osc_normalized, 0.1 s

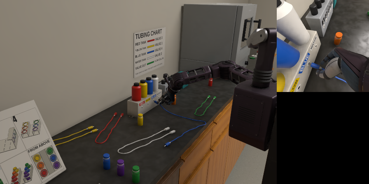R 652 -86 49, 47 57 -68, 22 -82 -53, 11, tips 13 23 105, 13 56 106, 5 37 62, -8 34 56, -18 33 50. Base. Camera -357 964 653, 71 -62 -35, -66 -76 1

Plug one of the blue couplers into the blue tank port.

[-0.001, 0.001, -0.012, 0.000, 0.000, 0.000, 0.72, 0.000, 0.000, 0.000, 0.000, 0.000, 0.000, 0.000, 0.000, 0.000, 0.000, 0.000, 0.000, 0.000, 0.000, 0.000, 0.000, 0.000, 0.000]
